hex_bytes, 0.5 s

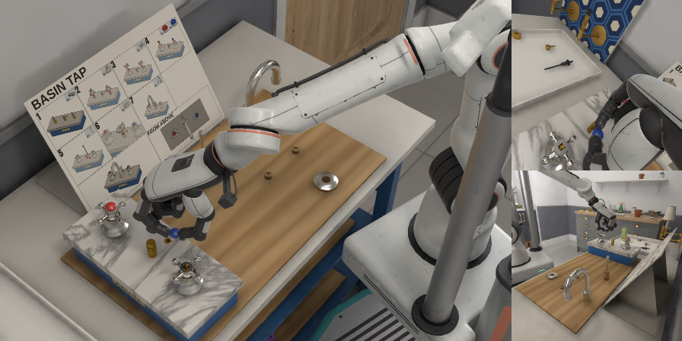R -135 1177 885, -3 99 -12, -98 0 22, 4, tips 24 48 154, 25 83 156, 9 64 89, -14 61 79, -31 59 72. Camera 1352, 1 75 66, 100 -1 0

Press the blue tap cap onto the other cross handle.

9C46A68EE82E7E36B6FFF800800800800800800800800800800800800800800800
